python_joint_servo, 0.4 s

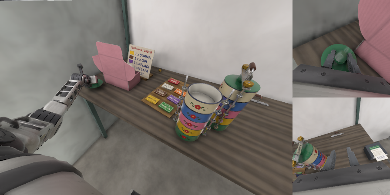R joints 137 79 -122 131 56 -70 -113, 475 -333 335, 81 -14 -58, -18 -98 0, 34. L joints 24 45 6 55 -152 36 10, 544 674 60, 68 46 -57, 56 -83 0, 37. Torso joints 382. Base. Head 27 42. Camera 115 37 502, 66 33 -67, 45 -89 0
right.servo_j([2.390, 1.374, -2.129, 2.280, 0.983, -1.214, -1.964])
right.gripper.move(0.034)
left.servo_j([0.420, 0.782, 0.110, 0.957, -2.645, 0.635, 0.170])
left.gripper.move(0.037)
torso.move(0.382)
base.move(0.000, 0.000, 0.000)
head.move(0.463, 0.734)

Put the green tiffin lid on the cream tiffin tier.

right.servo_j([2.392, 1.375, -2.128, 2.280, 0.985, -1.215, -1.965])
left.servo_j([0.143, 0.866, 0.203, 1.429, -2.495, 0.823, 0.192])
left.gripper.move(0.027)
